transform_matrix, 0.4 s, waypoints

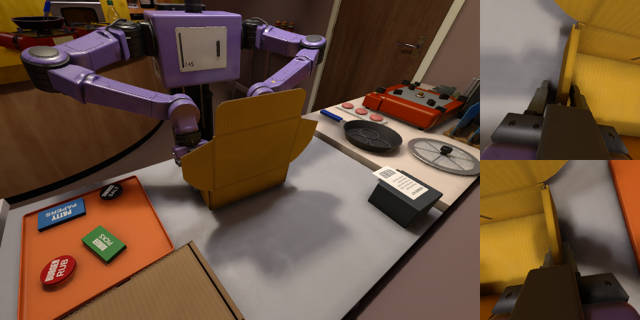R 543 -193 24, 41 0 -91, 0 -100 0, 13. L 545 53 22, 40 0 -92, -1 -100 0, 45. Base. Camera 981 -323 467, -68 40 -62, 49 87 4
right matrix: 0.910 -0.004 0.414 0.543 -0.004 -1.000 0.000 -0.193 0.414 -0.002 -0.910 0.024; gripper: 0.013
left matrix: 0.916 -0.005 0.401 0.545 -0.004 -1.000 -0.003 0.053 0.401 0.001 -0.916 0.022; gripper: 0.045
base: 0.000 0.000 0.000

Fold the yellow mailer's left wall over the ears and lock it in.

right matrix: 0.905 0.003 0.425 0.546 0.000 -1.000 0.006 -0.196 0.425 -0.006 -0.905 0.023; gripper: 0.005
left matrix: 0.907 -0.004 0.422 0.546 -0.033 -0.998 0.061 0.058 0.420 -0.069 -0.905 0.009
